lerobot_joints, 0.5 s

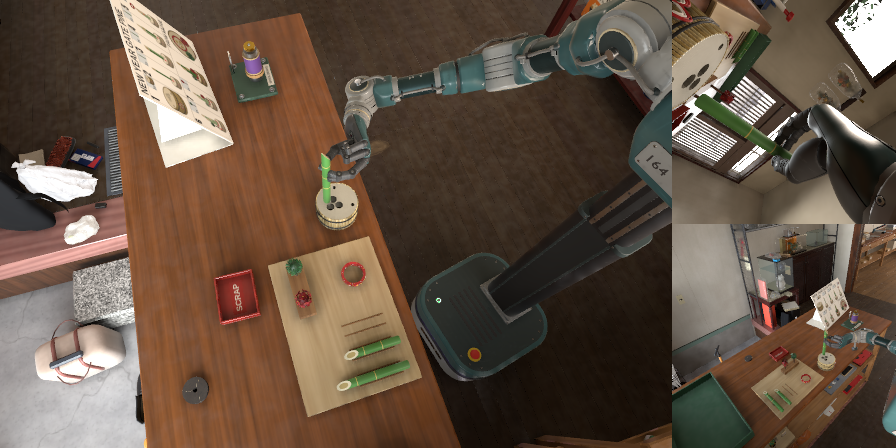R joints -15 36 21 71 -41 80 -21, 435 -386 202, 97 21 9, -22 98 2, 13, tips 15 32 124, 24 60 125, 6 60 125, -10 42 56, -22 41 51. Torso joints 874. Base. Camera 655 35 968, -21 -36 -91, -88 48 1
{"j1.pos": -15.0, "j2.pos": 36.0, "j3.pos": 20.6, "j4.pos": 71.1, "j5.pos": -41.2, "j6.pos": 80.2, "j7.pos": -20.7, "grip.pos": 13, "thumb_x.pos": 15.2, "thumb_y.pos": 32.5, "thumb_z.pos": 124.0, "index_x.pos": 24.0, "index_y.pos": 59.9, "index_z.pos": 125.4, "middle_x.pos": 6.3, "middle_y.pos": 60.3, "middle_z.pos": 124.8, "ring_x.pos": -9.6, "ring_y.pos": 42.2, "ring_z.pos": 56.2, "little_x.pos": -21.8, "little_y.pos": 41.3, "little_z.pos": 51.0, "t1.pos": 874.0, "forward.pos": 0.0, "left.pos": 0.0, "turn_left.pos": 0.0}

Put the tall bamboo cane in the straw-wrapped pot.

{"j1.pos": -15.4, "j2.pos": 34.1, "j3.pos": 20.4, "j4.pos": 72.5, "j5.pos": -43.5, "j6.pos": 79.0, "j7.pos": -20.9, "grip.pos": 1, "thumb_x.pos": 16.9, "thumb_y.pos": 46.8, "thumb_z.pos": 119.5, "index_x.pos": 22.6, "index_y.pos": 52.4, "index_z.pos": 122.6, "middle_x.pos": 5.9, "middle_y.pos": 53.8, "middle_z.pos": 122.1, "ring_x.pos": -10.6, "ring_y.pos": 42.0, "ring_z.pos": 55.9, "little_x.pos": -21.4, "little_y.pos": 41.3, "little_z.pos": 50.9, "t1.pos": 874.0, "forward.pos": 0.0, "left.pos": 0.0, "turn_left.pos": 0.0}
